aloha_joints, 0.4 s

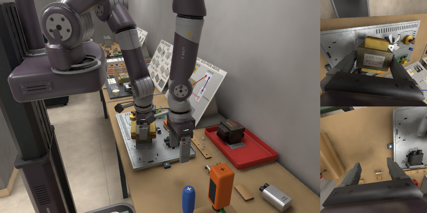R joints 22 48 31 108 -2 -7 -20, 323 -294 112, 0 1 -100, 0 100 1, 75. L joints -61 49 54 56 -21 41 64, 263 -70 88, 6 39 -92, 27 88 39, 94. Torso joints 921. Base. Camera 92 -836 568, 27 85 -45, 95 -32 -3
[-1.071, 0.861, 0.949, 0.979, -0.374, 0.716, 1.114, 1.00, 0.379, 0.833, 0.536, 1.890, -0.031, -0.114, -0.351, 0.80, 0.921, 0.000, 0.000, 0.000]

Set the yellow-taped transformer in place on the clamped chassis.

[-1.074, 0.872, 0.954, 0.972, -0.388, 0.708, 1.133, 1.00, 0.379, 0.834, 0.536, 1.890, -0.032, -0.114, -0.351, 0.80, 0.921, 0.000, 0.000, 0.000]
